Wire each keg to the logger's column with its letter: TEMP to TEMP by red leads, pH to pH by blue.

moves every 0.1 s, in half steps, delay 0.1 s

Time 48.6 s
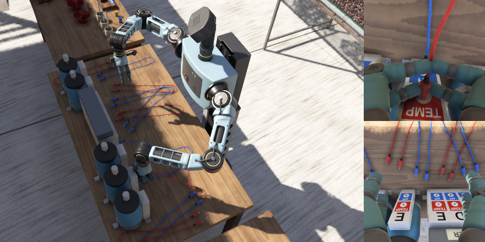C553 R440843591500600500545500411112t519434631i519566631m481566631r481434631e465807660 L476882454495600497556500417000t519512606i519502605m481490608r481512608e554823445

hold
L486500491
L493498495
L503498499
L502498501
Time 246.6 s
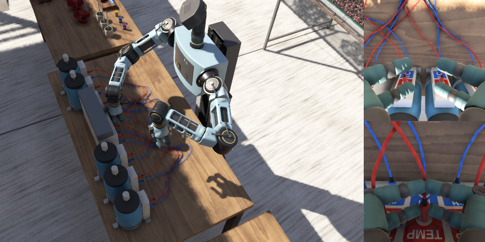C553 R433882539495600498548500412000t519495607i519506607m481511607r481489607e446835616 L495843481500600500546500411026t519521609i519479609m481479609r481521609e565809461

R499500502
hold
hold
hold
Re496490499
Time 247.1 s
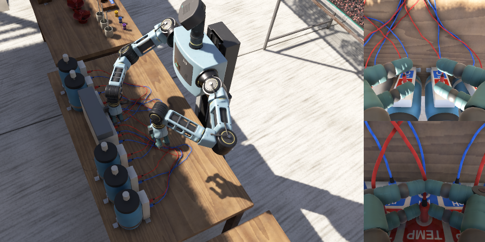C553 R433882539496600498548500412000t519495607i519506607m481511607r481489607e446835616 L495843481500600500546500411026t519521609i519479609m481479609r481521609e565809461

Re487476501
Re478460502
Re478458502
hold
hold
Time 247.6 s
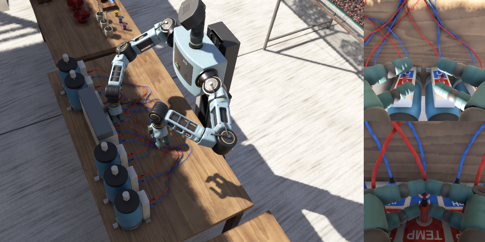C553 R433882539496600498548500412000t519495607i519506607m481511607r481489607e443829616 L495843481500600500546500411026t519521609i519479609m481479609r481521609e566809461

hold
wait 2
Rt500506494i500487488m500486489r500514489
R497500501t500491503i500504501m500501501r500500501
Rt500478506i500521506m500516506r500485506
Rt500476507i500526507m500519507r500481507
